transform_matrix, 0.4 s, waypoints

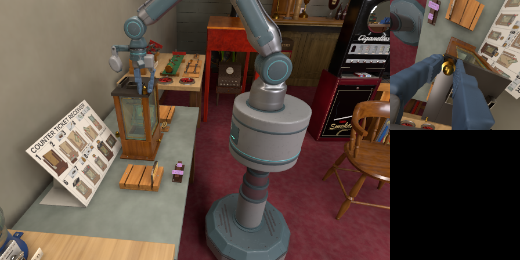R 581 -3 362, 0 1 -100, 100 -4 0, 23. Base. Camera 414 949 743, -6 -85 -52, -100 5 2
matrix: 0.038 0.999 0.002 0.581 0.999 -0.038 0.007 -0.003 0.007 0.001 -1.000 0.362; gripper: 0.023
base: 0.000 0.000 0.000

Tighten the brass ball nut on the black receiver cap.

matrix: 0.792 0.610 0.003 0.577 0.610 -0.792 0.000 -0.012 0.003 0.002 -1.000 0.362; gripper: 0.000
